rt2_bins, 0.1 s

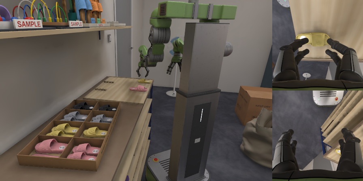R 356 -156 163, 0 0 -100, 0 100 0, 126, tips 18 -74 147, 18 74 147, -18 74 147, -18 -74 147. L 607 54 85, 0 0 -100, 57 82 0, 49, tips 18 33 146, 18 -33 146, -18 -33 146, -18 32 146. Base. Camera -937 809 575, 85 -38 -36, -40 -92 1

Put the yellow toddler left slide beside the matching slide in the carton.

0 128 128 128 128 128 128 0 128 128 128 128 128 128 128 128 128 128 128 128 128 128 128 128 128 128 155 128 128 128 128 128 128 128 128 128 128 128 128 128 128 128
